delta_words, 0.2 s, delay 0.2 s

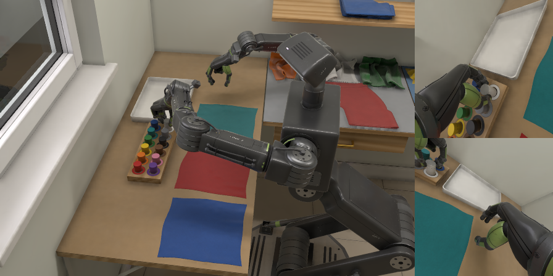R 40 1018 1659, -1 100 0, -95 -1 32, 43, tips 15 18 124, 24 76 125, 7 76 125, -10 40 66, -22 39 59. L -168 1075 1468, 1 100 1, 71 -1 -71, 22, tips 15 -27 124, 23 -65 125, 7 -63 125, -11 -43 56, -22 -42 51. Base. Camera 1141, -1 62 78, 100 1 0

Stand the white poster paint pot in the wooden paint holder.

R right 0 tipaway 0 open 1t500500500i500500500m500500500r500500499l500500499 L down 8 close 15t501487497i499506498m500507497r500500500l500500500 B500500500
